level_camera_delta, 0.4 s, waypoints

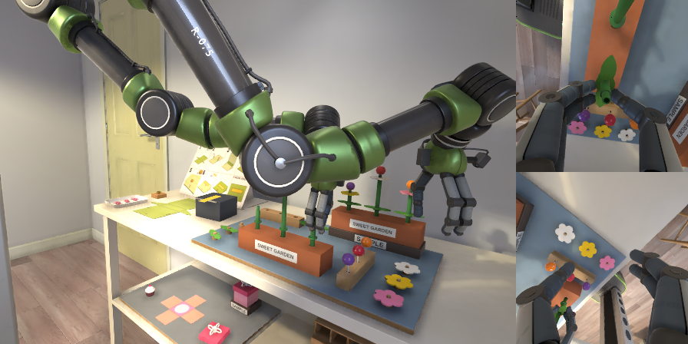R 345 168 537, 0 100 0, 9 0 -100, 79, tips 0 -49 146, 12 47 147, -12 47 147. L 152 229 658, -6 100 4, 53 0 85, 17, tips 0 18 145, 12 -16 146, -12 -15 147. Camera 1114, 0 16 99, 100 -3 0

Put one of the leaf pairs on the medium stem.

R500500500500500500501t500500500i500500500m500500500 L501527499500500500485t500497499i500502499m500503499
